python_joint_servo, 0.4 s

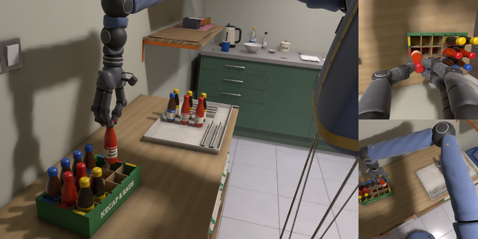R joints 96 18 -108 95 -69 5 85, 771 36 241, 1 8 -100, 14 99 8, 13, tips 0 -18 175, 15 17 177, -15 18 178. Torso joints 919. Base. Camera 288 879 663, 26 -88 -39, -95 -31 7
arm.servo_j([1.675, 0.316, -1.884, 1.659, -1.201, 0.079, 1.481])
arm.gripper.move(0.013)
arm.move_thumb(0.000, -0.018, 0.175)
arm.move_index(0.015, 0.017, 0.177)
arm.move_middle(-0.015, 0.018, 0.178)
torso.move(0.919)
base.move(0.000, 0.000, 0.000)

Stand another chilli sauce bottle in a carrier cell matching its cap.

arm.servo_j([1.654, 0.169, -1.855, 1.545, -1.212, 0.099, 1.468])
arm.gripper.move(0.000)
arm.move_thumb(0.000, 0.007, 0.163)
arm.move_index(0.015, -0.004, 0.169)
arm.move_middle(-0.015, -0.004, 0.169)
torso.move(0.921)
